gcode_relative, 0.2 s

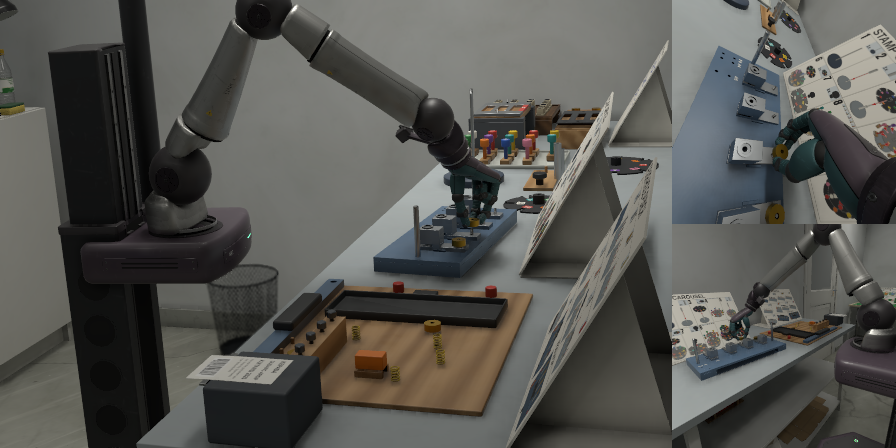R 591 113 70, 0 0 -100, 61 79 0, 16, tips 15 30 124, 24 61 125, 6 62 125, -10 43 56, -22 42 51. Base. Camera 717 -1793 568, -19 95 -25, 98 18 -6

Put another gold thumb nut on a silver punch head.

G91 G1 X-0.6 Y-1.3 Z0.0 A0.0 B0.0 C0.0 S1.4
